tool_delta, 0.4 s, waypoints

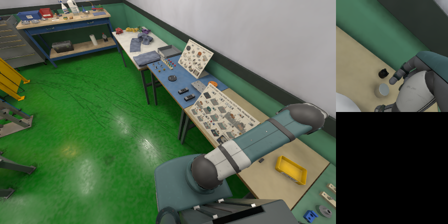R 792 697 383, -1 100 1, 92 1 39, 29, tips 15 16 124, 15 77 125, 6 44 74. Base. Camera 818, 0 80 60, 100 0 0

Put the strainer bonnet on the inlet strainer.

R475563545499499502500t500500500i499500500m499500500 B500500500
